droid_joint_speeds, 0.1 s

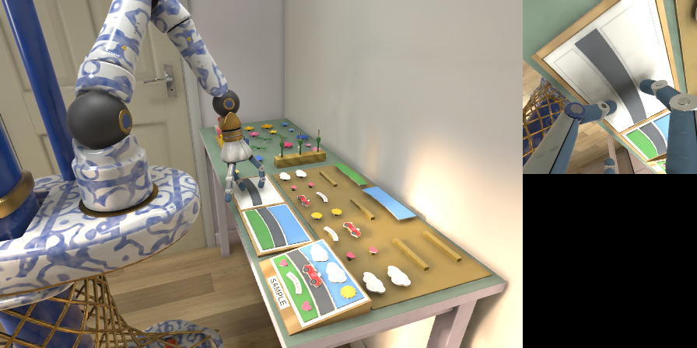R joints -67 39 -37 130 36 21 65, 365 154 19, 9 -16 -98, 46 -87 18, 96, tips 0 2 141, 46 27 147, -97 56 127. Torso joints 527. Base. Camera 191 -660 470, 25 86 -44, 96 -29 -3

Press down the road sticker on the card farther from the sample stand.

[0.06, -0.01, 0.06, -0.03, -0.05, 0.35, -0.02, 0.32, 0.000, 0.000, 0.000, 0.000, 0.000, 0.000, 0.000, 0.000, 0.000, 0.000, 0.000, 0.000, 0.00]
